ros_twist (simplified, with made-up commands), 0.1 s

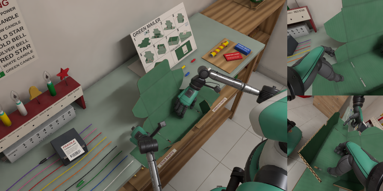R 468 -248 17, 1 0 -100, 25 97 0, 63, tips 17 8 125, 21 86 126, 4 86 125, -13 86 122, -28 87 109. L 561 -8 36, -10 -46 -88, -98 21 0, 81, tips 15 3 124, 24 -92 125, 6 -94 125, -10 -41 66, -21 -39 60. Base. Camera 221 587 1142, 33 -55 -76, -86 -51 0

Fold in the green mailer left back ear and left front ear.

right_twist: {linear: {x: 0.000, y: 0.000, z: 0.000}, angular: {x: 0.00, y: 0.00, z: 0.00}}
right_gripper: {position: 0.063}
right_thumb: {thumb_x: 0.000, thumb_y: 0.000, thumb_z: 0.000}
right_index: {index_x: 0.000, index_y: 0.000, index_z: 0.000}
right_middle: {middle_x: 0.000, middle_y: 0.000, middle_z: 0.000}
right_ring: {ring_x: 0.000, ring_y: 0.000, ring_z: 0.000}
right_little: {little_x: 0.000, little_y: 0.000, little_z: 0.000}
left_twist: {linear: {x: -0.135, y: -0.016, z: -0.003}, angular: {x: 0.00, y: 0.00, z: 0.00}}
left_gripper: {position: 0.077}
left_thumb: {thumb_x: 0.000, thumb_y: 0.015, thumb_z: 0.001}
left_index: {index_x: 0.001, index_y: 0.020, index_z: 0.003}
left_middle: {middle_x: 0.000, middle_y: 0.000, middle_z: 0.000}
left_ring: {ring_x: 0.000, ring_y: 0.000, ring_z: 0.000}
left_little: {little_x: 0.000, little_y: 0.000, little_z: 0.000}
cmd_vel: {linear: {x: 0.000, y: 0.000}, angular: {z: 0.00}}
